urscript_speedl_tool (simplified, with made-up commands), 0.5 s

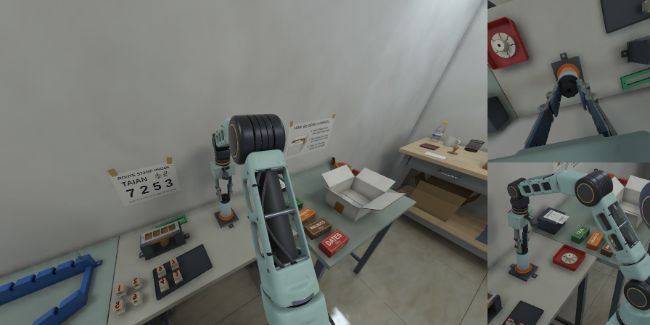R -92 532 599, -1 100 -1, -88 -1 -47, 36. Base. Camera 1541, 0 50 86, 100 0 0

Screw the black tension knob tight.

speedl(in_tool([0.001, 0.000, -0.008, 0.00, 0.00, 0.00]), a=5)
rq_move(152)
set_base([0.000, 0.000, 0.000])
